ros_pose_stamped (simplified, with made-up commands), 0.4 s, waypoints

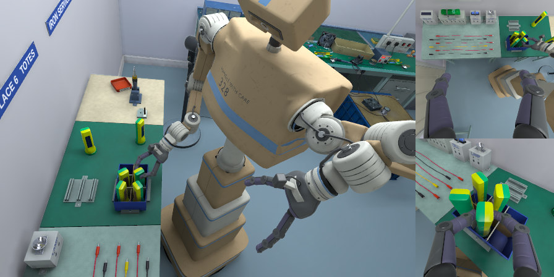R 377 -117 150, 78 13 -62, 17 -99 0, 23, tips 0 -20 145, 0 19 146. L 279 340 566, 42 -27 -87, -44 -90 7, 126, tips 0 75 146, 0 -74 147. Base. Camera 576 455 1076, -45 -50 -74, -84 51 17
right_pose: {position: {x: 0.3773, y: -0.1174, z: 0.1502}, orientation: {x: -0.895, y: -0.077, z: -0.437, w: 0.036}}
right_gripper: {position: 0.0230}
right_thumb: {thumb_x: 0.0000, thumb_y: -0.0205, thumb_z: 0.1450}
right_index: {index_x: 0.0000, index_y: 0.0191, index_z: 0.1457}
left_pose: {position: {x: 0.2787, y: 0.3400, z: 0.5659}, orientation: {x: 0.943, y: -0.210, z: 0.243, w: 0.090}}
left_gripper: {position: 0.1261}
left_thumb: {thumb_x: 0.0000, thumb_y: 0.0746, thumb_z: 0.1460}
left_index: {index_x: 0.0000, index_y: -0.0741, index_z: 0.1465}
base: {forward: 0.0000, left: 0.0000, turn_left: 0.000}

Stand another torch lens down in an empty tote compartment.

right_pose: {position: {x: 0.3770, y: -0.1181, z: 0.1445}, orientation: {x: -0.896, y: -0.077, z: -0.436, w: 0.036}}
right_gripper: {position: 0.0084}
right_thumb: {thumb_x: 0.0000, thumb_y: -0.0214, thumb_z: 0.1450}
right_index: {index_x: 0.0000, index_y: 0.0181, index_z: 0.1457}
left_pose: {position: {x: 0.2787, y: 0.3397, z: 0.5658}, orientation: {x: 0.943, y: -0.210, z: 0.244, w: 0.089}}
